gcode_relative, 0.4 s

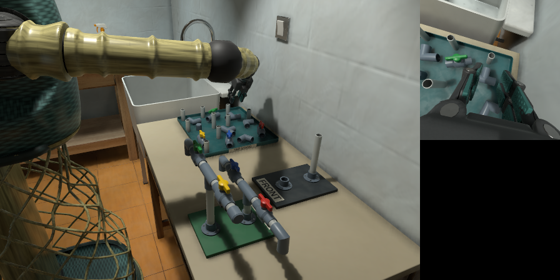R 866 218 135, 2 56 -83, 100 -2 1, 41. Base. Camera 278 -1031 653, 30 82 -48, 94 -35 -2

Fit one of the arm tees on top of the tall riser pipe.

G91 G1 X-3.9 Y48.4 Z-30.1 A3.8 B0.7 C-0.3 S40.8
